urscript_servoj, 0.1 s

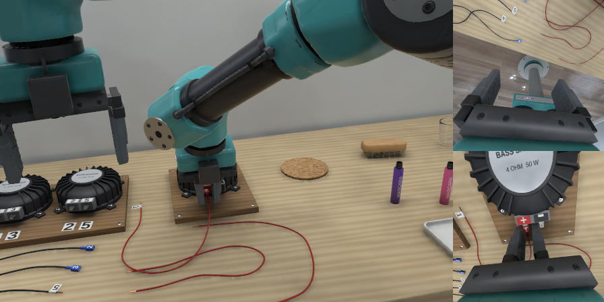R joints -22 63 70 -34 49 51, 789 1 41, 21 -4 -98, -15 -99 1, 16. L joints -17 24 103 -22 62 29, 578 197 238, 0 0 -100, 0 -100 0, 94. Camera 143 160 412, 87 -27 -40, -32 -95 -5
servoj([-0.3786, 1.0940, 1.2153, -0.5848, 0.8628, 0.8835]) # right
rq_move(211) # right
servoj([-0.2996, 0.4119, 1.7921, -0.3805, 1.0759, 0.5046]) # left
rq_move(0) # left

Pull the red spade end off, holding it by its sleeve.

servoj([-0.3768, 1.0987, 1.2138, -0.5876, 0.8577, 0.8845]) # right
